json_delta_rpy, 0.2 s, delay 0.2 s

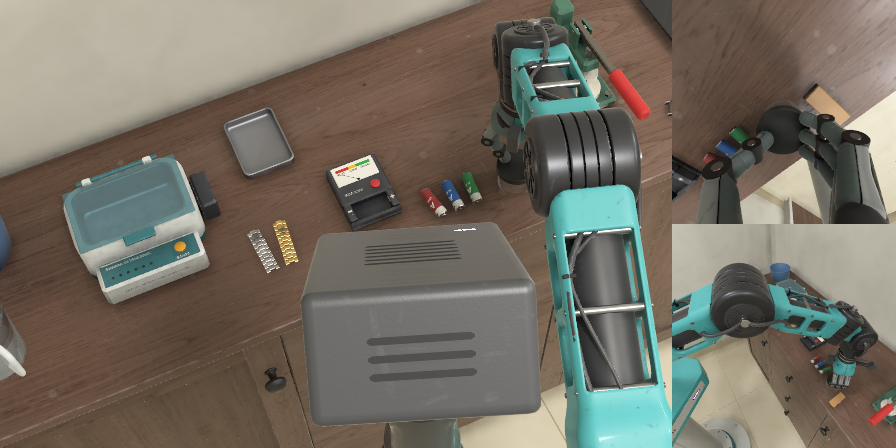R 584 275 58, 0 -3 -100, 8 -100 3, 24, tips 0 -18 120, 19 22 122, 0 21 122, -19 21 122. Camera -247 96 1244, 46 27 -85, 39 -92 -8

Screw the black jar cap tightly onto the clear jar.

{"arm": {"position": {"x": 0.6, "y": 0.5, "z": 2.8}, "grip": 0.40, "thumb": {"thumb_x": 0.0, "thumb_y": -1.5, "thumb_z": 0.0}}}
